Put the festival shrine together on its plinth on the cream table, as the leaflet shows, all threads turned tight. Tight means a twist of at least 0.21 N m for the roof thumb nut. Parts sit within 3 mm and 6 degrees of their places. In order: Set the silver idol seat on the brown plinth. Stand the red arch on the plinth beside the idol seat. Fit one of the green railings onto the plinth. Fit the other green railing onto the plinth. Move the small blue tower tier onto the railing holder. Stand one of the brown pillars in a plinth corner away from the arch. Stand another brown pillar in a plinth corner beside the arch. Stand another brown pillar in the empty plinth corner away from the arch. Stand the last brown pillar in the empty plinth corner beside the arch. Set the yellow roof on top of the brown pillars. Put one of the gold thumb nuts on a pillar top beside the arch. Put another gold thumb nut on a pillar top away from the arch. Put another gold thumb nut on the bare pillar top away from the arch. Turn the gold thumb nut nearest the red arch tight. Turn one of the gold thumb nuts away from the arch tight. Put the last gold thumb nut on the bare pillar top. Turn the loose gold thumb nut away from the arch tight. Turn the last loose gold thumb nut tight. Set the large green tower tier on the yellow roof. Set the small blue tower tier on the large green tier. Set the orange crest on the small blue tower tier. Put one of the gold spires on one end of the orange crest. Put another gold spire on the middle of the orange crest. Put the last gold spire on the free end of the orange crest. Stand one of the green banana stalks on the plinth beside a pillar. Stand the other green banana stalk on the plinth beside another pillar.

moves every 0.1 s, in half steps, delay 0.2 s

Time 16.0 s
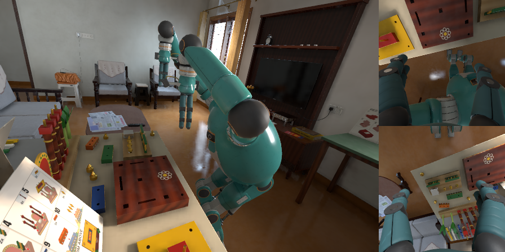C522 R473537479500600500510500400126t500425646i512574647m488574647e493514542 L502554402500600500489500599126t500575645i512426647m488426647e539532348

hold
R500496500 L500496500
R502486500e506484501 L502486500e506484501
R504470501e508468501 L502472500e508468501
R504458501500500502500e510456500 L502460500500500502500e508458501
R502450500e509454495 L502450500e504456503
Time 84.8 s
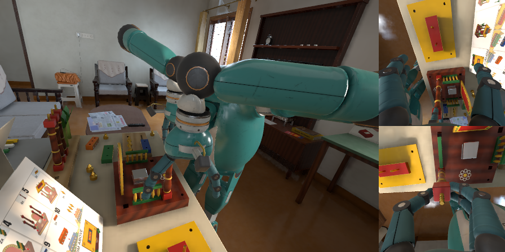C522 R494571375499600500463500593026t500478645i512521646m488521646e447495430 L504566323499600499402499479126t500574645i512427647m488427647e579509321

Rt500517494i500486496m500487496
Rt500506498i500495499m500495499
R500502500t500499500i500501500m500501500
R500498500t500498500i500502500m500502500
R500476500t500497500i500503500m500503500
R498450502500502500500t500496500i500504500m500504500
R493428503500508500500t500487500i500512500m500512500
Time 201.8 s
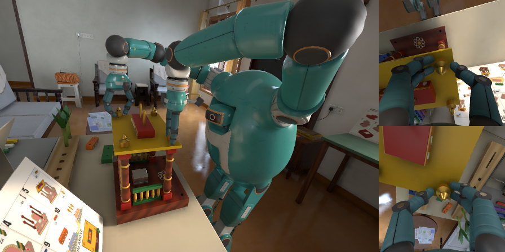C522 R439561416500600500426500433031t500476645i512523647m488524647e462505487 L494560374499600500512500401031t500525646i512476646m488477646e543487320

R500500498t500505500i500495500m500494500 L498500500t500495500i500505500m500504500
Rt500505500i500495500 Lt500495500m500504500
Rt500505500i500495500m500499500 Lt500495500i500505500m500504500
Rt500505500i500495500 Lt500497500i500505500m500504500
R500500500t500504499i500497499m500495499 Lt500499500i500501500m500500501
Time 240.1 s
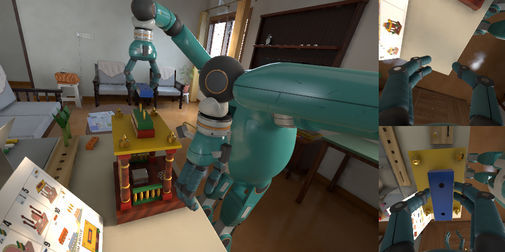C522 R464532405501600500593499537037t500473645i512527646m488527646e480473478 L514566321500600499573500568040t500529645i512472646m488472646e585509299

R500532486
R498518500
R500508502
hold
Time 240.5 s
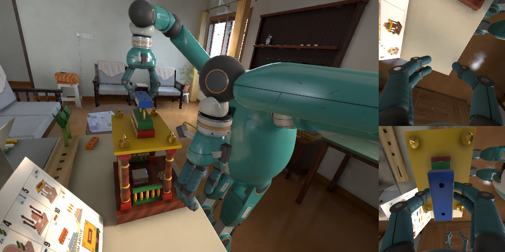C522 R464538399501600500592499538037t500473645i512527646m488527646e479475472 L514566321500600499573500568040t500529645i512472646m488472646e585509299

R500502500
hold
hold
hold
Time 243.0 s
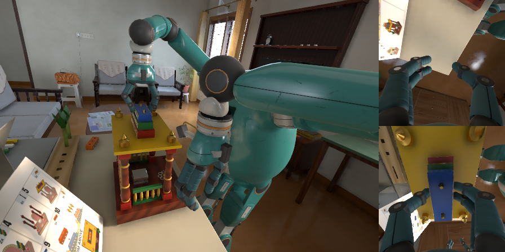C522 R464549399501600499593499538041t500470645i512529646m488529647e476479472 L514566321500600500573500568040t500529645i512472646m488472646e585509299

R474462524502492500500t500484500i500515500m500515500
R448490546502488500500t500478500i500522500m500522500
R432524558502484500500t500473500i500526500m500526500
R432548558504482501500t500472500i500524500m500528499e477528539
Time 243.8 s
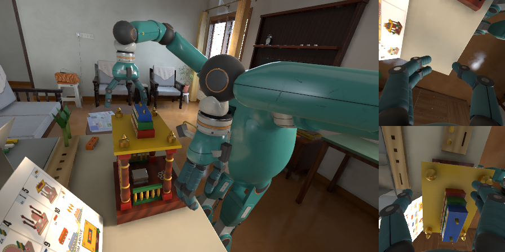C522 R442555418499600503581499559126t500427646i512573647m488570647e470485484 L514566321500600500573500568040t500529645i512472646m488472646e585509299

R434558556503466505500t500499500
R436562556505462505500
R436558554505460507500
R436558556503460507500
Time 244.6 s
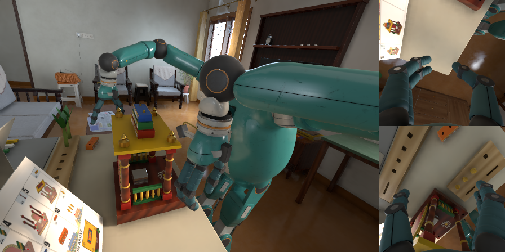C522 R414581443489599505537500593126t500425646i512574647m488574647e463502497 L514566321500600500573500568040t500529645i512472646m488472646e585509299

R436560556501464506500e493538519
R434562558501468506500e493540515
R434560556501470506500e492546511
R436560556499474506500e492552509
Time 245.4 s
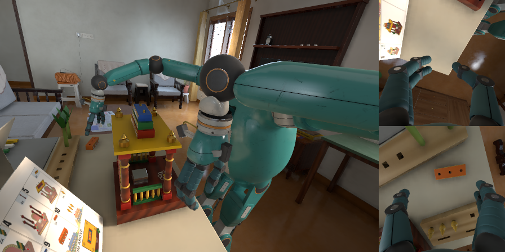C522 R388606465482598499497500600126t500425646i512574647m488574647e460524500 L514566322500600499573500568040t500529645i512472646m488472646e585509299

R479564517
R491546505502496502500
R498524500
R500510500
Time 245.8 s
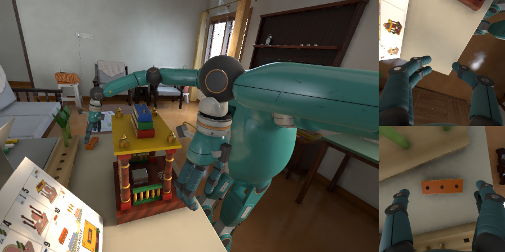C522 R383621469480598498490500599126t500425646i512574647m488574647e459536496 L514566321500600500573500568040t500529645i512472646m488472646e585509299

hold
hold
hold
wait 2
R502514500t500505500i500495500m500495500
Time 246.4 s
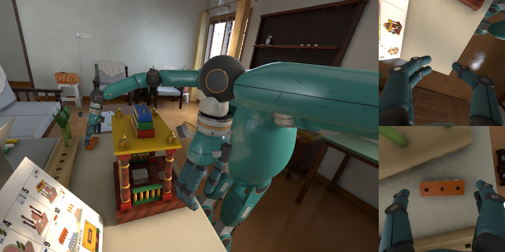C522 R383622469480598498490500600126t500425646i512574647m488574647e459537496 L514566321500600500573500568040t500529645i512472646m488472646e585509299

R502530500
R500536500
R498530502500498500500t500503499i500497499m500496499
R500518500t500503500i500496500m500496500
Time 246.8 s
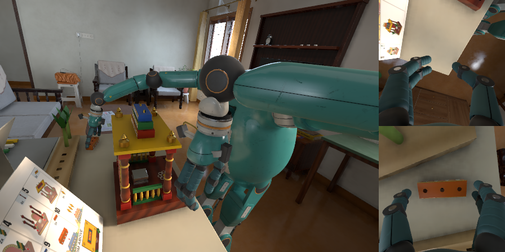C522 R383627469480598498490500599121t500430646i512569647m488569647e459541494 L514566321500600500573500568040t500529645i512472646m488472646e585509299

Rt500503500i500496500m500496500
Rt500503500i500495500m500495500
Rt500503500
Rt500503500i500496500m500496500
Rt500503500i500496500m500496500
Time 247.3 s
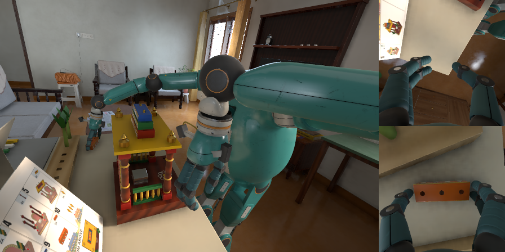C522 R383629469480598498489500599109t500435646i512562647m488561647e460542493 L514566321500600500573500568040t500529645i512472646m488472646e585509299

Rt500503500i500496500m500496500
Rt500503500i500496500m500496500
Rt500503500i500496500m500495500
Rt500503500i500496500m500495500
Ri500495500m500495500
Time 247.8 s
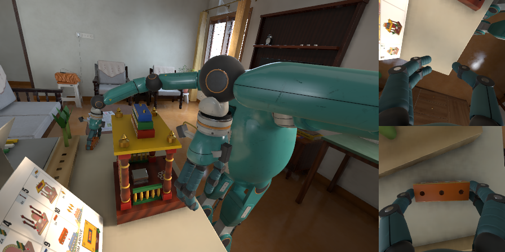C522 R383629469480598498489500599101t500439646i512557647m488557647e460542493 L514566321500600500573500568040t500529645i512472646m488472646e585509299

Ri500499500m500498500
Rt500509501i500495501m500494501
Rt500516501i500490501m500490501
Rt500518501i500488501m500487501
Rt500518501i500486501m500485501
Ri500485500
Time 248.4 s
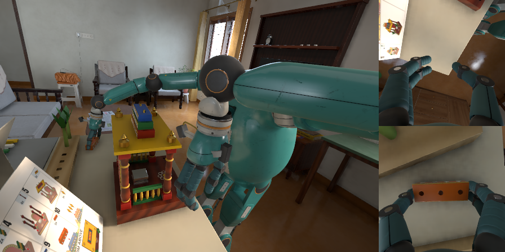C522 R383629469480598498489500599097t500441646i512555647m488555647e460542493 L514566321500600500573500568040t500529645i512472646m488472646e585509299

Rm500485500
hold
R500496498
R503470496
R506438491
R514416478500498500500
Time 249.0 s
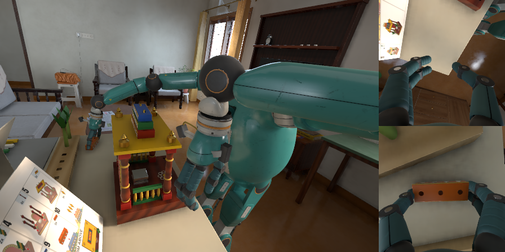C522 R383626469480598498489500599097t500441646i512554647m488554647e459540494 L514566321500600500573500568040t500529645i512472646m488472646e585509299

R525408461
R531410448500496500500
R534414443
R536416439500496498500e507436497
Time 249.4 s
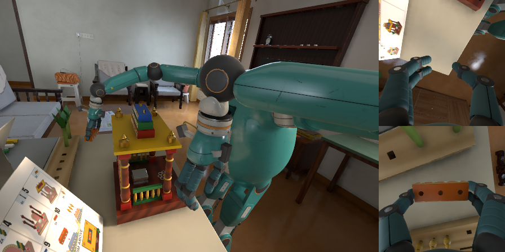C522 R389606460479598497487500599097t500441646i512554647m488554647e459525499 L514566321500600500573500568040t500529645i512472646m488472646e585509299

R538416439500494498500e506440491
R538418439500494498500e506446487
R537416437500494500500
R539420437500494500500
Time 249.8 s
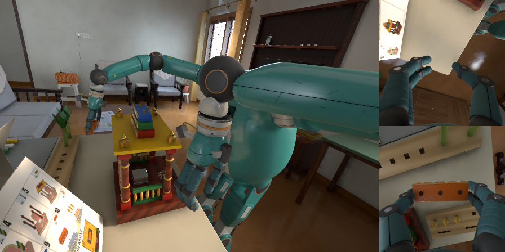C522 R396590448480598497484500599097t500441646i512554647m488554647e461512498 L514566321500600500573500568040t500529645i512472646m488472646e585509299

R539418437498492500500
R543420438498492498500
R546420439500492498500
R550424439500492500500
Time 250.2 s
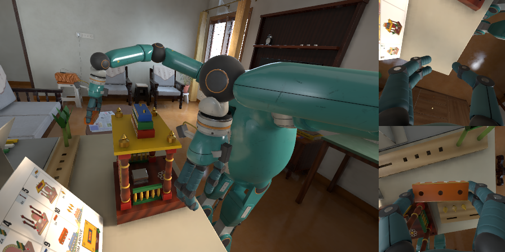C522 R405570433480598495478500598097t500441646i512554647m488554647e463503494 L514566321500600500573500568040t500529645i512472646m488472646e585509299

R554426442500492500500
R562428445500492498500
R566430444500492498500e520456475
R572436445500492500500
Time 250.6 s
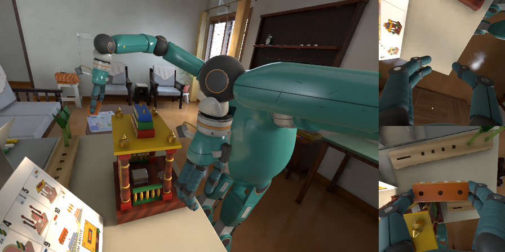C522 R418554420481598494472501596097t500441646i512554647m488554647e465494490 L514566321500600500573500568040t500529645i512472646m488472646e585509299

R575440449500492500500
R581448452500494500500
R584450455500494500500
R588452458500494498500
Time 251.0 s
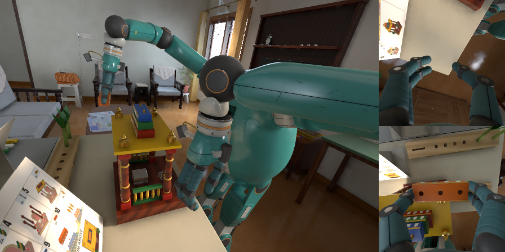C522 R432543411481598493467500595097t500441646i512554647m488554647e470486485 L514566321500600500573500568040t500529645i512472646m488472646e585509299

R592454458
R592460458500496500500e529462474
R590466458500496500500e529464468
R581492463
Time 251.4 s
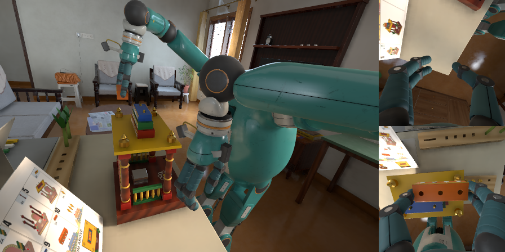C522 R452533402481598492464500593097t500441646i512554647m488554647e475478480 L514566321500600500573500568040t500529645i512472646m488472646e585509299

R568516471500498500500
R535534483
R513532494
R500522500
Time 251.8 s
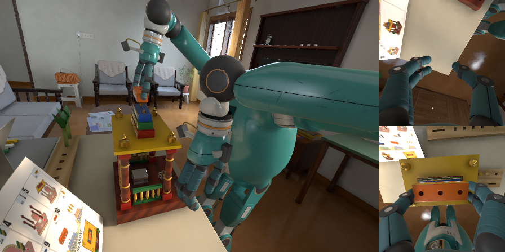C522 R466535395481598493463500593097t500441646i512554647m488554647e478475474 L514566321500600500573500568040t500529645i512472646m488472646e585509299

R500508500500498498500
R500502500
hold
hold
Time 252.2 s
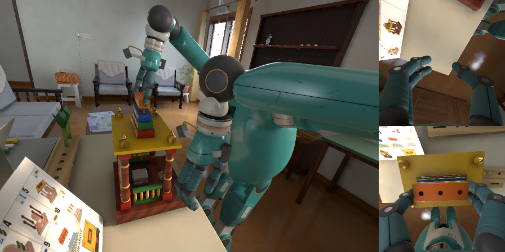C522 R466538395482598492462500592097t500441646i512554647m488554647e477477474 L514566321500600500573500568040t500529645i512472646m488472646e585509299

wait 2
R498504502
R498510502498498498500
R498512502
R498508500
R500508500
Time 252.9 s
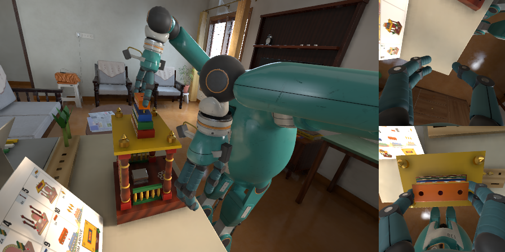C522 R466539395483598492461501592097t500441646i512554647m488554647e476478475 L514566321500600500573500568040t500529645i512472646m488472646e585509299

R500510500
R500514500
R500520500
R500522500
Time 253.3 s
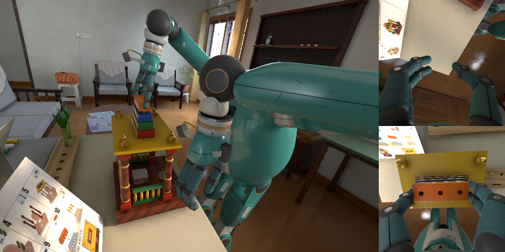C522 R466540395482598491461501592097t500441646i512554646m488554646e476478475 L514566321500600500573500568040t500529645i512472646m488472646e585509299

hold
hold
hold
R504502503499500504500
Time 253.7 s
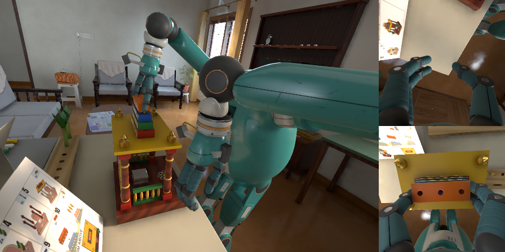C522 R466542395483598491461501592097t500441646i512555646m488555646e476479475 L514566321500600500573500568040t500529645i512472646m488472646e585509299

R504496503497500508500
R506494503494500513500
R506492503493502517500
R506496503493502517500e513476510
